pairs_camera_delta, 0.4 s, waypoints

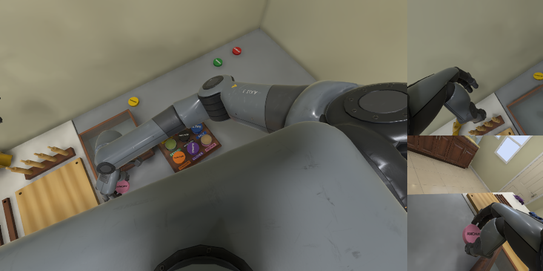R -312 194 656, -2 37 93, -44 83 -34, 44, tips 16 16 123, 26 76 125, 6 76 125, -13 41 58. L -533 -69 434, 1 35 94, 56 78 -29, 53, tips 17 -12 124, 27 -81 125, 6 -81 125, -13 -41 66. Base. Head -23 69. Camera 749, 0 -36 -93

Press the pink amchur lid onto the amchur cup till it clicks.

R: position x=+52 y=-65 z=-37 rotation rx=+0.0 ry=-1.9 rz=-5.7 grip=-15 thumb thumb_x=+1 thumb_y=+14 thumb_z=-2 index index_x=-1 index_y=-8 index_z=-1 middle middle_x=+0 middle_y=-6 middle_z=-1 ring ring_x=+0 ring_y=+1 ring_z=-1 | L: position x=+0 y=+0 z=+0 grip=-1 thumb thumb_x=+0 thumb_y=+0 thumb_z=+0 index index_x=+0 index_y=+0 index_z=+0 middle middle_x=+0 middle_y=+1 middle_z=+0 ring ring_x=+0 ring_y=+0 ring_z=+0 | base forward=+0 left=+0 turn_left=-0.1
